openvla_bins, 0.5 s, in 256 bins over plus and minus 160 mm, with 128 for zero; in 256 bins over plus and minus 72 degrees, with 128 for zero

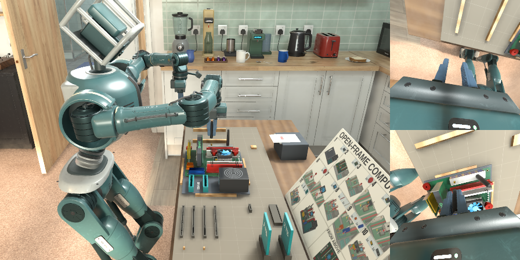R 68 9 1299, 0 91 42, 100 1 -2, 10. L -66 -125 1497, 0 91 42, -2 42 -91, 31. Base. Camera 683, 0 -91 -42

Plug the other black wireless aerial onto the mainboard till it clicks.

129 143 144 128 128 128 0 128 128 128 128 128 128 71 128 128 128
